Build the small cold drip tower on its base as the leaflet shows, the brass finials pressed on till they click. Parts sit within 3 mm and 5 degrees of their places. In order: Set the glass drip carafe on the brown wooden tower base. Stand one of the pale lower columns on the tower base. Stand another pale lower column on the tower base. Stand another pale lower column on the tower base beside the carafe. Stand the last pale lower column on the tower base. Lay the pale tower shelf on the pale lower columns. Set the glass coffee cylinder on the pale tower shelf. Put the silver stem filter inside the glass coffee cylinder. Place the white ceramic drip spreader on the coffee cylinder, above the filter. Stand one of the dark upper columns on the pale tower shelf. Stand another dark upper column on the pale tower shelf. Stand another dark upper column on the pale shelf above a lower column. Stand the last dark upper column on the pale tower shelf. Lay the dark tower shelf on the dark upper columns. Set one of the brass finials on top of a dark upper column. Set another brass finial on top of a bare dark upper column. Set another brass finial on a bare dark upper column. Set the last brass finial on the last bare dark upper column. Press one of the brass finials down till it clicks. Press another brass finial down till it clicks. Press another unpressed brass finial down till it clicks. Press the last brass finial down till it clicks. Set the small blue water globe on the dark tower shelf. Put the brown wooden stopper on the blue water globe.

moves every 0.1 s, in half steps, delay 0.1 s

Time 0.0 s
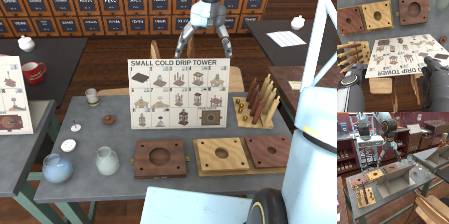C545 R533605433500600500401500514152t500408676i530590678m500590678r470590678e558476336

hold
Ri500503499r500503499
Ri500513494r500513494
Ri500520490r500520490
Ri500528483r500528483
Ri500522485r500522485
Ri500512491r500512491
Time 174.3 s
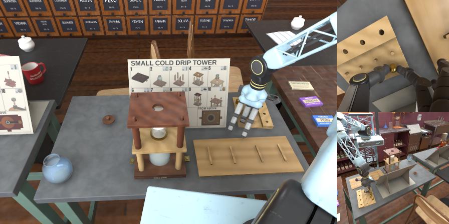C545 R589683425499600500446500416014t500481675i530614665m500518677r470614665e619527353

R495428497i500492505r500492505
R493406493i500492505r500492505
R486392490i500492505r500492505
R477390486498498500500i500492505r500492505e489434451
R468394482e487436452
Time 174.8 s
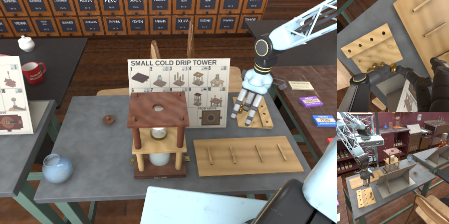C545 R587661423499600501446500416014t500481675i530602673m500518678r470602673e617513345

R461400475e479434453
R452402471e473434454
R443408466i500501499
R438416461
R431422458
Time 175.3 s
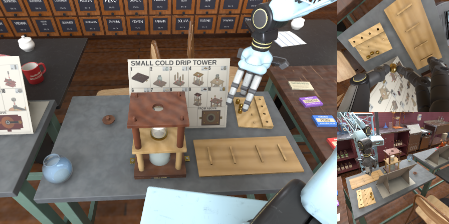C545 R574634416499600501446500416014t500481675i530598675m500518678r470598676e610495332

R424428455i500498500r500500499
R420436454
R417442451i500496501r500499500
R415448449496498503500r500497501
R411454448
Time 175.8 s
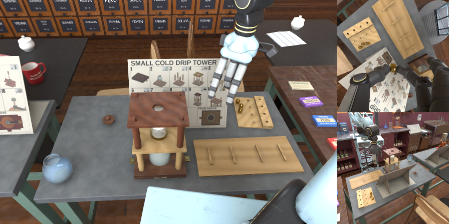C545 R551615402499600500447500415014t500481675i530595676m500518678r470597675e594477319

R409458448
R406462447
R406466445e456472472
R406468445e456474474
R406468445
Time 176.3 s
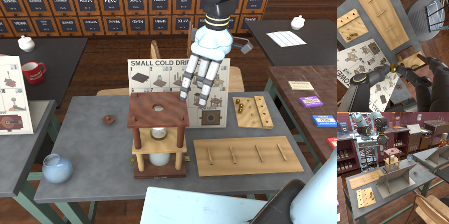C545 R528606389499600500447499415014t500481675i530594676m500518678r470595676e583469312

R406468445
R406468445
R406468447498498502500
R404470445
R404476445
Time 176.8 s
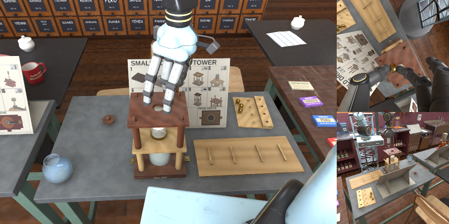C545 R503597374498600500448499415014t500481675i530594676m500518678r470595676e568462304

R404484443
R411506448e479504526
R420532454e506524572
R441552468e504530583
R469558486e490522563
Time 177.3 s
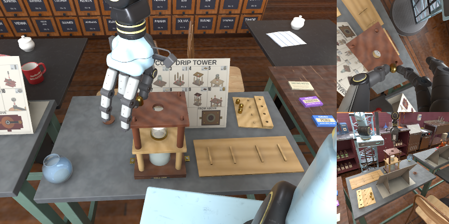C545 R480599360498600499448499415014t500481675i530594676m500518678r470595676e560462307

R486544492
R498522498
hold
hold
hold
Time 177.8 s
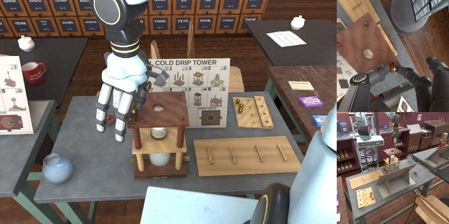C545 R477607359498600499448498415014t500481675i530594676m500518678r470595676e558466317

R500500500
R498504500
R498508498
R498510500
R498510500
R500510500
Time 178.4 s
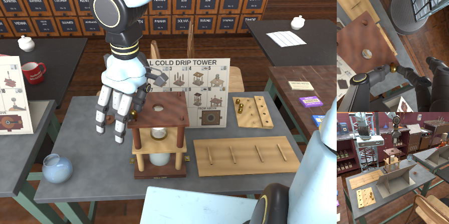C545 R476608359498600499448498415014t500481675i530594676m500518678r470595676e558466318

R500510500
R500508500
R500506500
hold
hold
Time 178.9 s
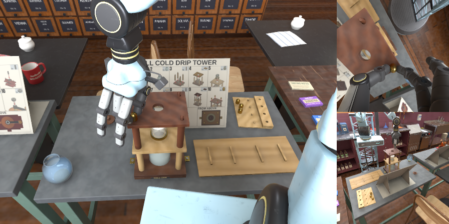C545 R476611359498600499448498415014t500481675i530594676m500518678r470595676e557467320

hold
Rt500505499m500491497
Rt500500499m500499500
Rt500499500m500501500
hold
Rt500499500m500501500
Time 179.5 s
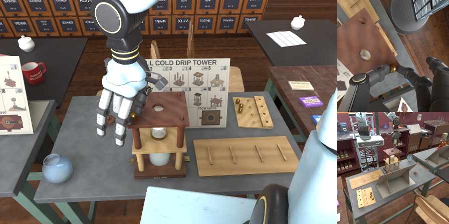C545 R476611359498600499448498415017t500480675i530594676m500520678r470595676e557467320

Rt500498500i500502499r500502499
R500500500t500494500i500504498m500505500r500504498
Rt500494500i500514493r500515492
Ri500522488r500520488
Ri500520488r500519488
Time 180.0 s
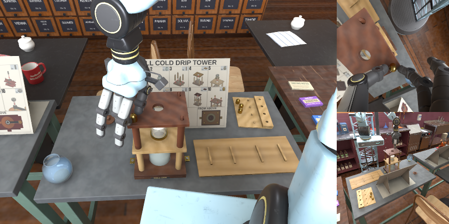C545 R476611359498600499448498415026t500475676i530599674m500524678r470600674e557467320

R500488500i500515489r500515489
R500468500i500509493
R509454504500504500500i500506495r500507495
R523450516500512500500
R544460536500522500500i500501499
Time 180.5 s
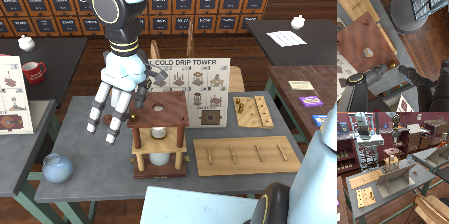C545 R477605359498600499447498415030t500473676i530623658m500526678r470622659e559465315

R566478557498532500500
R580492568498538498500
R585500571500542498500
R583504572500546498500
R583504572500548498500
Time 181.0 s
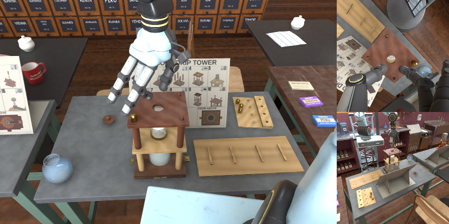C545 R494599374497600499424497435030t500473676i530624657m500526678r470625657e564463309

R585504573500550498500
R585504571502552498500
R584504569502554498500
R585504571500554498500
R585504571500556498500
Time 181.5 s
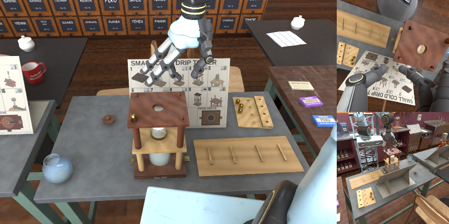C545 R520601395497600499402497483030t500473676i530624657m500526678r470625657e570467314

R583506572502558498500
R583504572502558498500
R583504572500560498500e520522533
R583504572500560498500e521524537
R583506572502560498500e517524537
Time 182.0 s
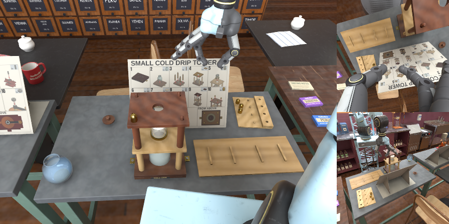C545 R540602413497600499405498532030t500473676i530624657m500526678r470625657e575471321

R581508572502560498500
R581512572500560498500
R583518572500560498500
R581524570502560498500
R578532567502560498500
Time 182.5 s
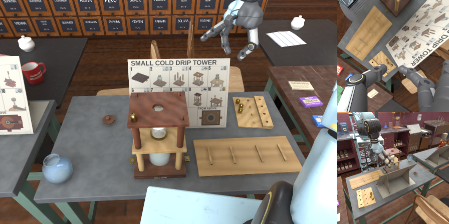C545 R563605432497600499437500578030t500473676i530624657m500526678r470625657e580479333

R574542565502558498500
R569558562502558498500
R561572554502556498500
R549584544500554498500
R533596532502554498500e508556551
